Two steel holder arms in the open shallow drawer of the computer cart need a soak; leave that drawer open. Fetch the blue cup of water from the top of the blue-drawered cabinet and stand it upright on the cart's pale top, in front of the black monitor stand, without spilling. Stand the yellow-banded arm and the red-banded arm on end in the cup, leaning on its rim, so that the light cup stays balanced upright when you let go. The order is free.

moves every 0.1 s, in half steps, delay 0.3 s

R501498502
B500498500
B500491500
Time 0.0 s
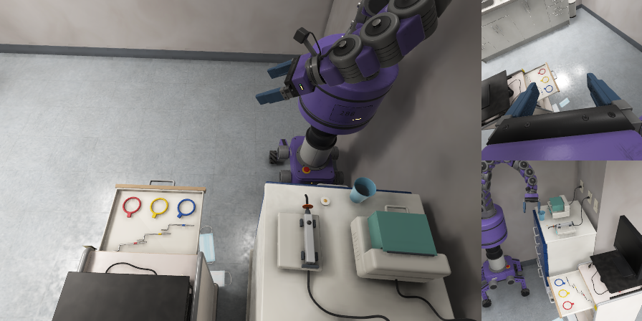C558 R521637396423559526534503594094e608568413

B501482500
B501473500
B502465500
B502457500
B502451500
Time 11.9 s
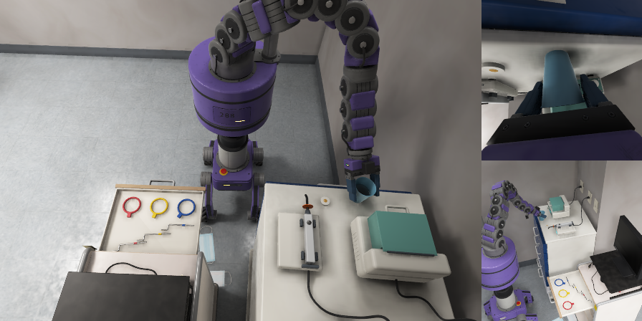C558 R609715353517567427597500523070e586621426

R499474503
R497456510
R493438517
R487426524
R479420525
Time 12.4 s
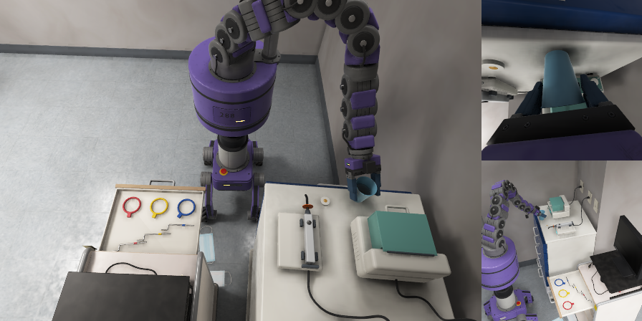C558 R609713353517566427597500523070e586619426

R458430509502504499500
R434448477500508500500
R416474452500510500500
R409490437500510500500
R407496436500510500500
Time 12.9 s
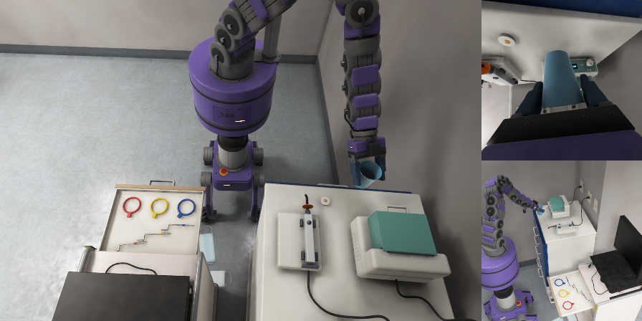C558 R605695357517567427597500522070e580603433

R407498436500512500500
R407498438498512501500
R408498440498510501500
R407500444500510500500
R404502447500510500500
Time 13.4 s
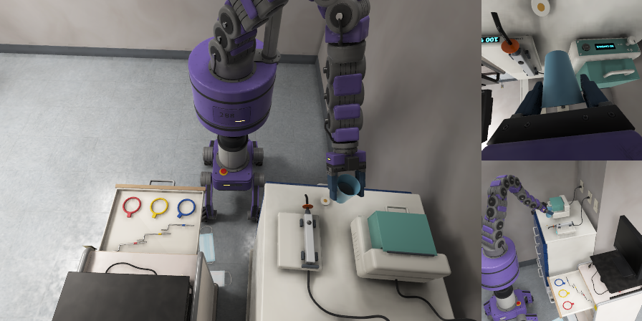C558 R582692340510567426599500513070e566598416

R402504453500510500500
R399506456500510500500
R398508458500510500500
R397508463498510501500
R395512468498510501500
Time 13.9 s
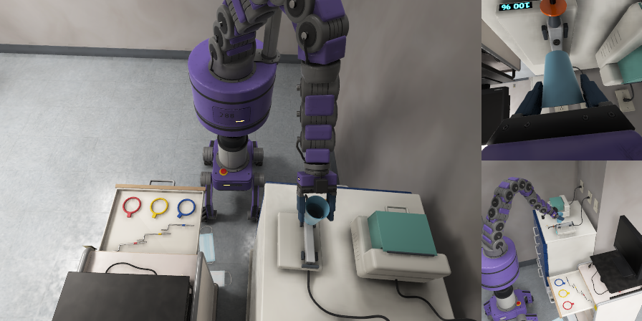C558 R556693324503567426600500504070e547598399

R394516472500510500500
R396520476500510500500
R395522481500510500500
R396526483500510500500
R396528484500510500500
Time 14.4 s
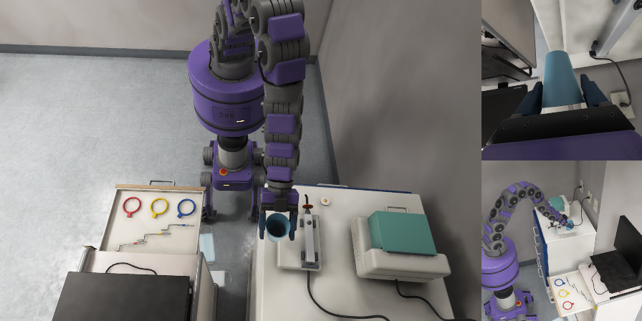C558 R528697313496567426600500495070e525601386

R398534488500508500500e410538475
R398540494498508501500e408544480
R401544498498510501500
R404546501500510500500
R405548503500508500500
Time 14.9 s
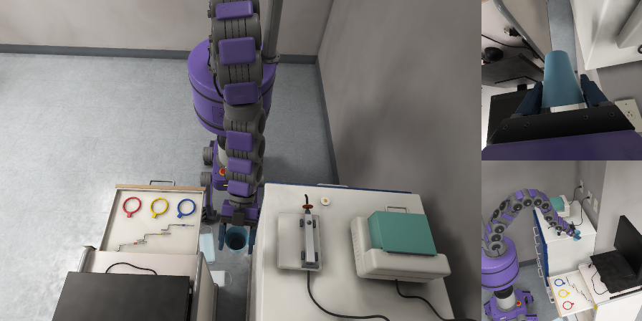C558 R500706307489567427599500486070e501609379

R408552504500508500500
R415552505500508500500
R420552508500506500500
R423554511500506500500
R428554511498508501500
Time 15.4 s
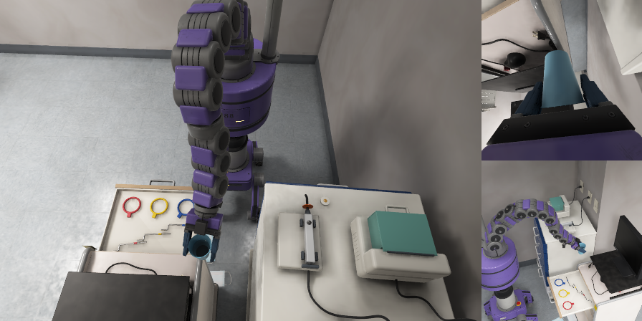C558 R473720306483567428598500478070e479622375

R434550511
R447544511500504500500
R461532510500504500500
R476522509500504500500
R485510505
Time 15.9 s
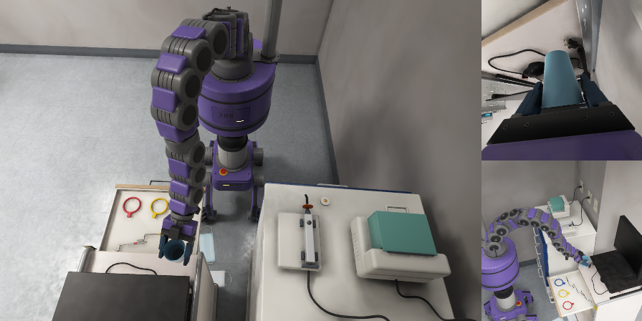C558 R453736308479567428596500472070e464638375

hold
hold
hold
hold
hold
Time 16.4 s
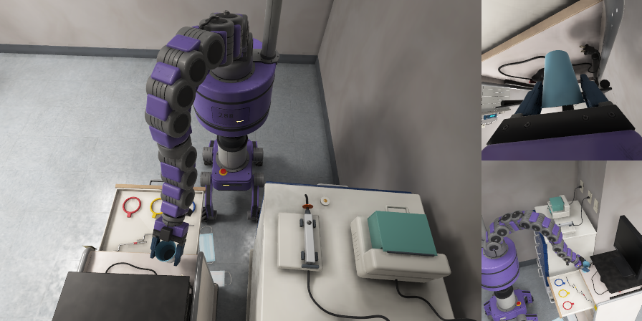C558 R446742310478567429595500470070e460643376

R503496501
R505496502
R507496502
hold
hold
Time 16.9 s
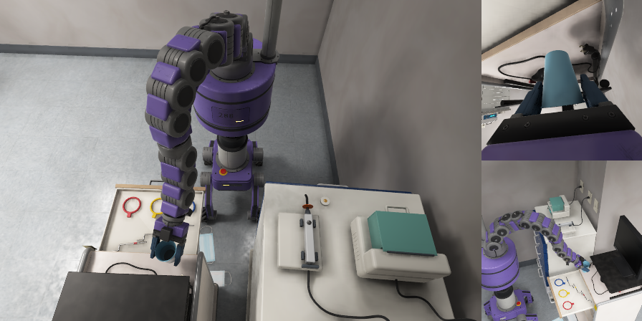C558 R446741310478567429595500470070e460643376

R500498500
R498506494
R498516488
R499528479
R500538477
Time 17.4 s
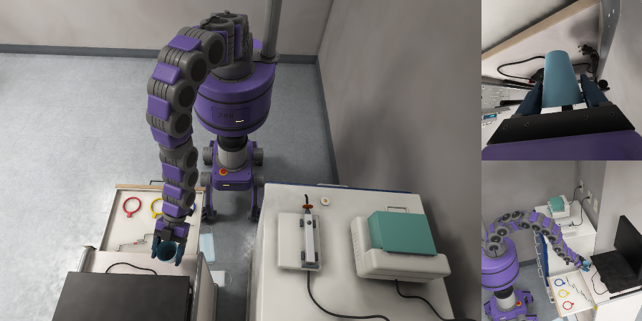C558 R447742309478567429595500470070e461644375

R500538483
R498532490
R499524498
R501518502500500500520
R501506502
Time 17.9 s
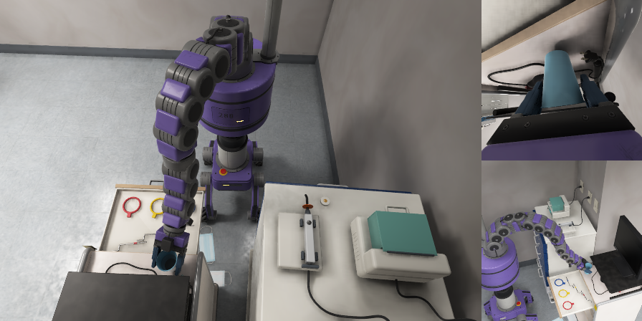C558 R446750303478567429596500470070e464652371

hold
hold
R501496502
hold
hold
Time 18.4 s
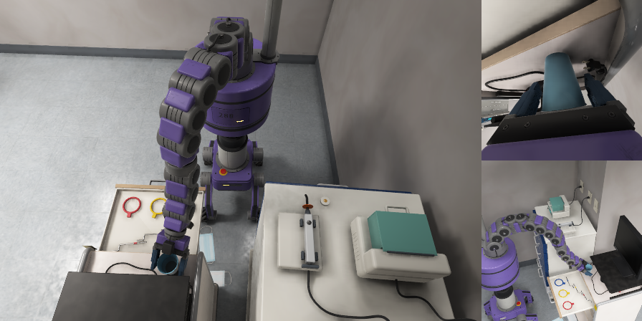C558 R446755303478567429596500470090e465656370

hold
R504484511
R508470521
R512452534
R517442547503500501500
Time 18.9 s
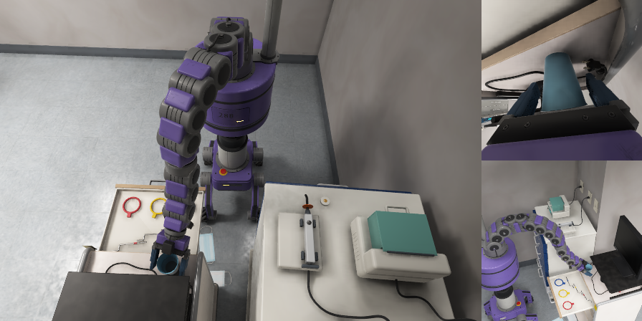C558 R446755303478567429596500470090e465656370

R517436551511494502500
R516448556523488504460
R507470544532482507460
R503496533538476510460
R500504523538474510460
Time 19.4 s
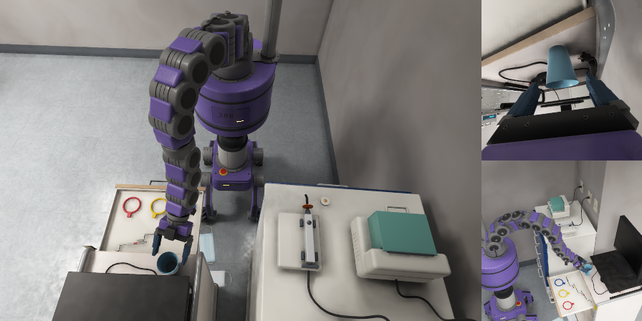C558 R449742313478569431596502472090e461642376

R502504523535476509465
R502502523531478510500
R499502522529476511500
R500504523529472511500
R501504527529470511500
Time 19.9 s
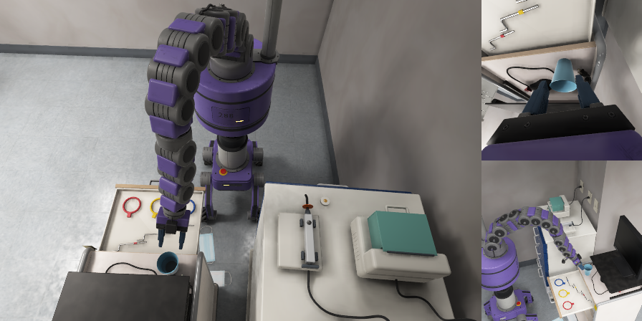C558 R450740322483586452599516495049e465629373

R500504530532466512500
R499504526533460516500
R497508527532456518500
R497510527530454519500
R496510523529454521500
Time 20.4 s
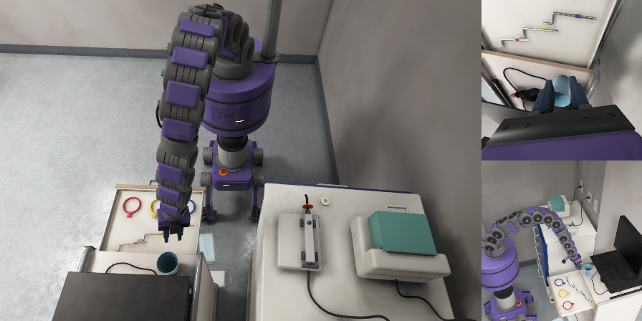C558 R450742328484595473593524527032e473628370

R496512523528454524500
R494514519526454525500
R495518515527454526500
R493524517527456528500
R494524513526458531500
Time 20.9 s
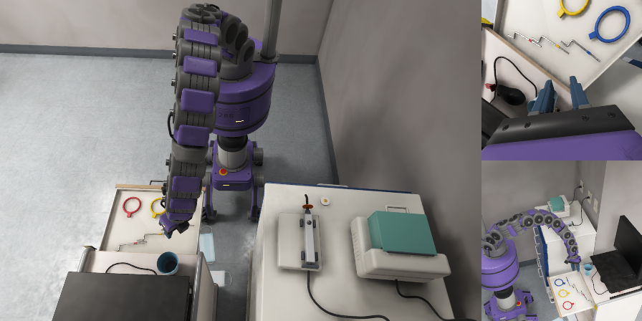C558 R449745334472596492567526570032e479634369

R492522513526460535500e534556494
R492524513526462537500e536562489
R495522508527466539500
R493522509525470540500
R496514506519476536500
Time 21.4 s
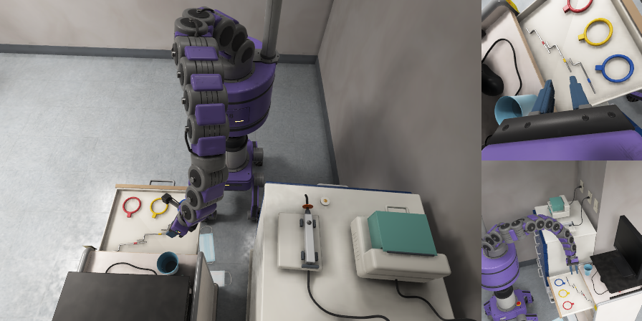C558 R447753338445583498522516596032e488650369

R496510508516484526500
R498504505507492514500
R499502503502496506500
hold
R501496502
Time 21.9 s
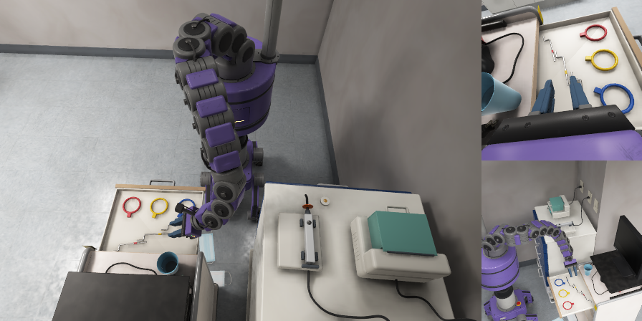C558 R446758340424565498498501600032e493664369

R501496502500500500494
R495504504
R487518505
R479532508500502500500
R474544510
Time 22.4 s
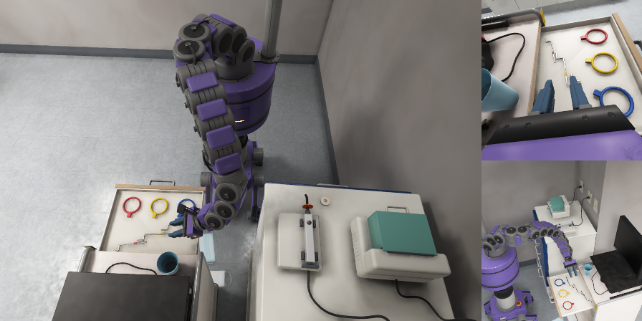C558 R445759340422563497496500600026e493666369

R474548510
R477542508499500498500
R488534507
R496524506
R501512502
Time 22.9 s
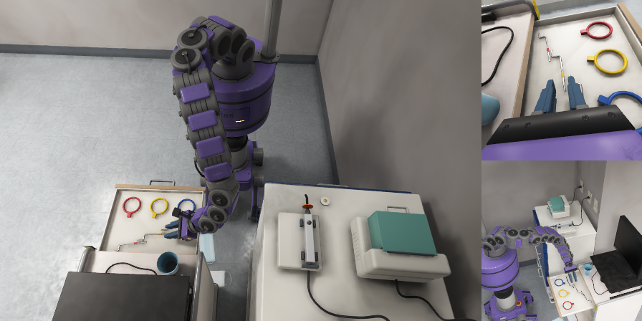C558 R439769341422563498497500600026e487675369

R501508502500500500474
hold
hold
hold
hold
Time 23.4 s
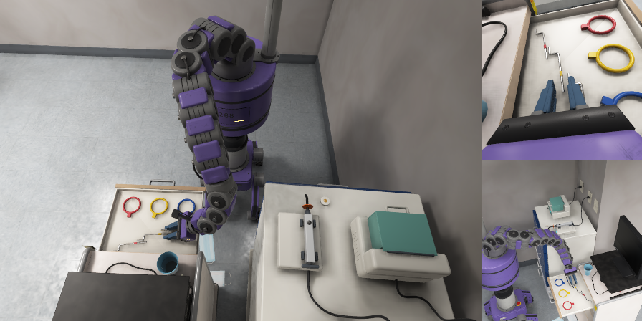C558 R438773341422562498498501600026e485680369

hold
hold
hold
hold
hold
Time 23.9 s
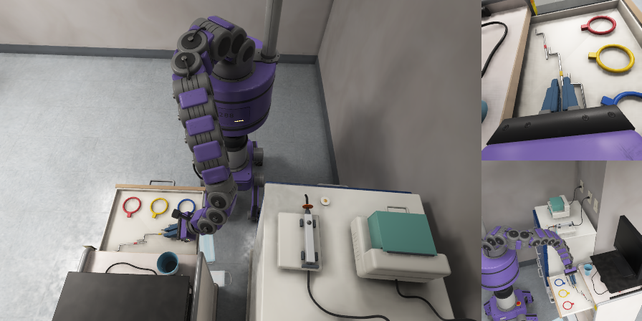C558 R438773342421562498498500600006e485681369

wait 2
R500492506
R501474508
R499442509499500498500
R502420510497502497500e531414491
R503410508490506495500e535404498
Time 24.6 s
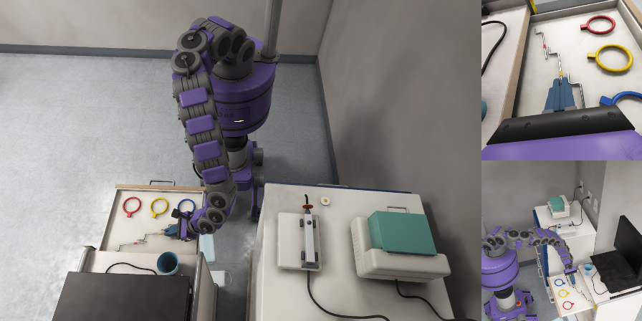C558 R438772342422563498497500600003e485680369

R506406506484510491500e534400507
R505410502477512485500
R507416495467516480500
R510418492462520478500
R510416488456522473500
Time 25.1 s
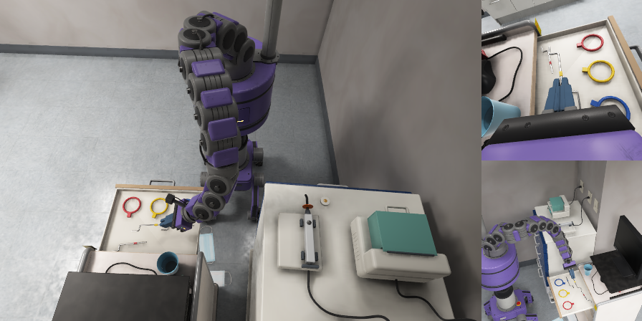C558 R439751344426567495502509600003e493657370

R511420483456522471500
R512424481455524470500
R515432476456524467500
R515440471458524466500
R516452469462526465500
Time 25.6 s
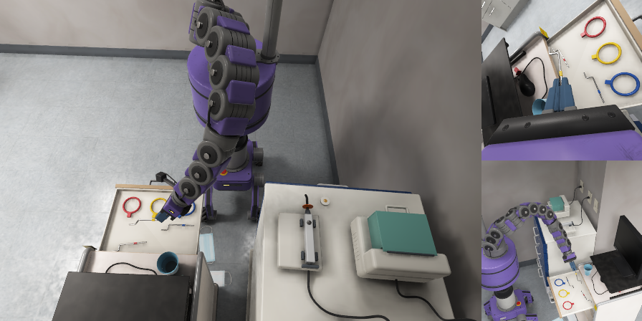C558 R441729340441578479525542587003e500631376

R518460462463526462500
R520470456465526462500
R523480453466524459500
R525488451470524458500
R525494446471524455500
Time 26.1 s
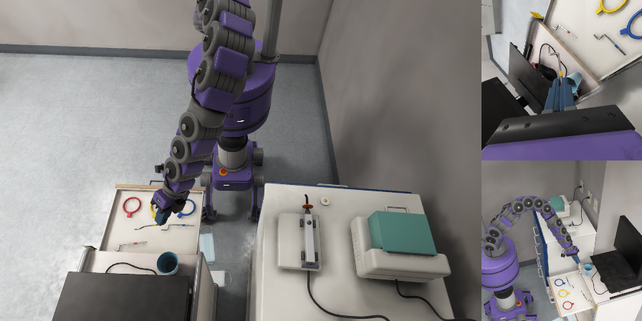C558 R446716331461584461561555557003e494614380

R526498444471524455500
R525498446472524457500
R522496454476520464500
R514496469484514474500
R509498484490508484500
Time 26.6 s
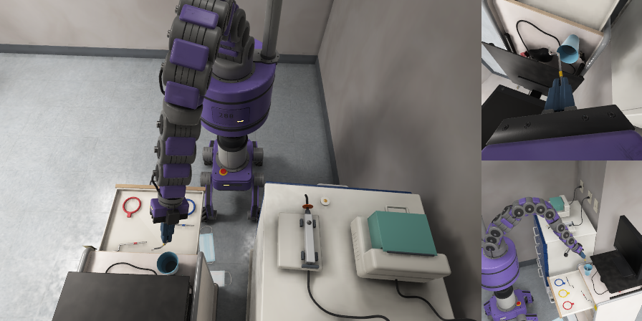C558 R453714316484581444590535526003e477609378

R505500496495504493500
hold
hold
hold
hold
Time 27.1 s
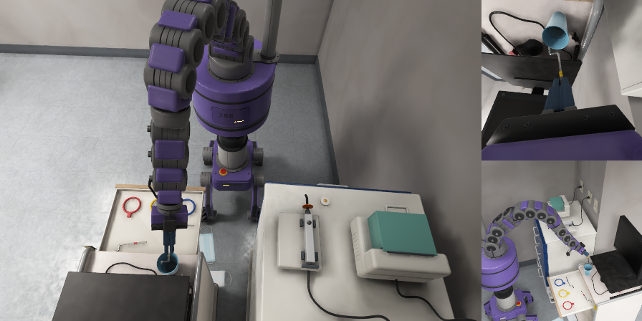C558 R455713310492577437597521513003e467612378

R503512501500498500500
R504528501
R504544501
R504552501498498501500
R503560503
R499562504
R501548502
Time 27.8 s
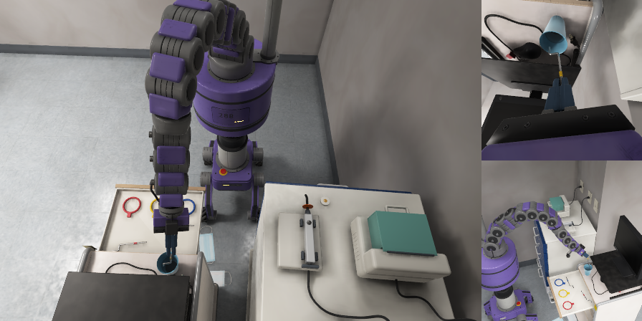C558 R456721309493577437597521514003e468620375

R501538502
R501528502
R501516502
hold
R501498502
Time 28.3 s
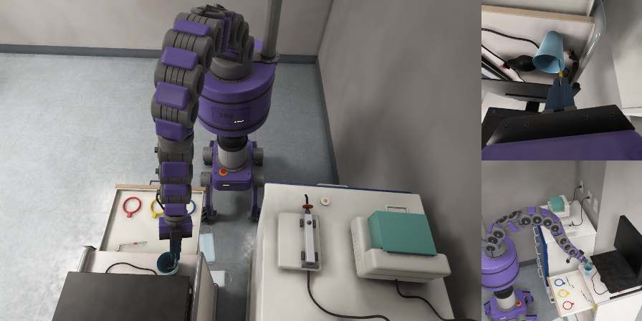C558 R456735309493577436597521515003e467631372

hold
hold
R503498501500500500514
hold
hold
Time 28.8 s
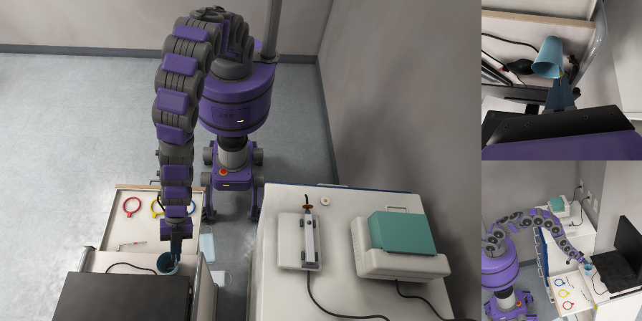C558 R456737309493577436597521515003e467633371

hold
R501494502
R502484510
R502472523
R499460539506496504500
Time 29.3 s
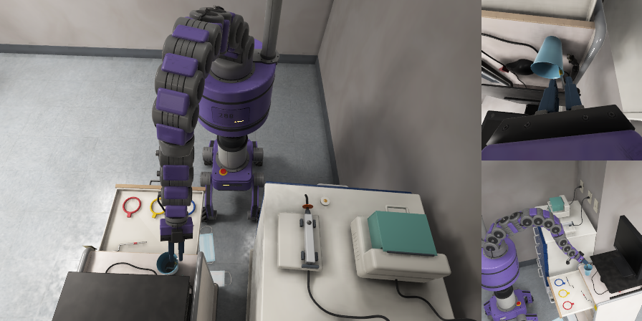C558 R456738309493577436597521515017e467633371

R495458551513490512500
R485478548521482522500
R471500538529474532515
R465516532533470537500
R464516530533468537500
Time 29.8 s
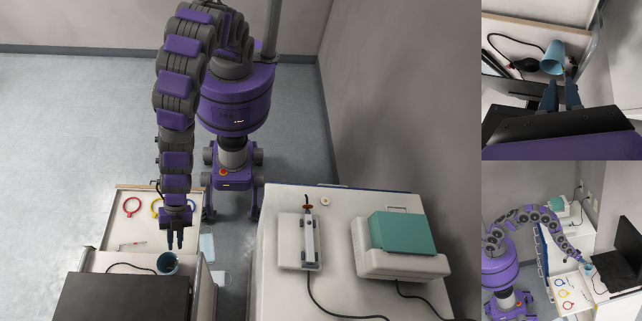C558 R455729318491580440594526521017e469624375

R466518529533468537500
R463518528533468537500
R463520526533466537500
R462524524533466537500
R461528521534466535500
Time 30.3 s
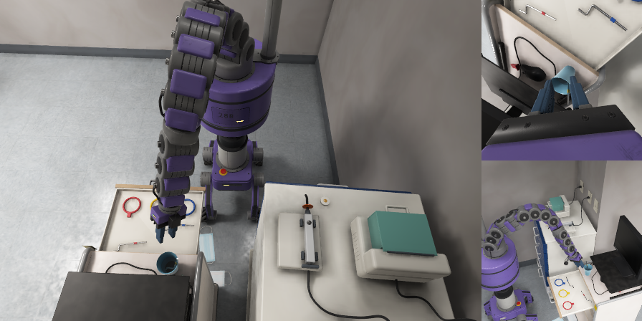C558 R446734326477589460571543556032e475623374

R459530517534466535500
R457536518536466534500
R459538517536466534500
R459540511535468532500
R461546510537470531500
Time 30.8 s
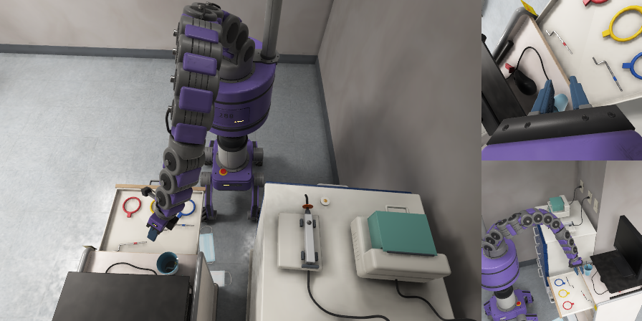C558 R435742331458588478534538586032e477633371

R460544506534472530500
R462542507532474529500
R472532506525478523500
R482518502516486515500
R492508503507494508500
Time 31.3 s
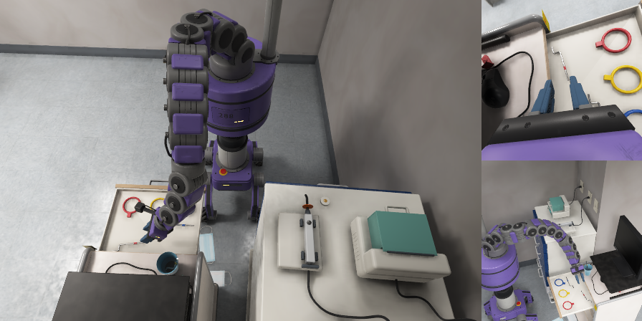C558 R422755334436576492497508600032e471655368

R499502503503498503500
R503498503
hold
hold
hold
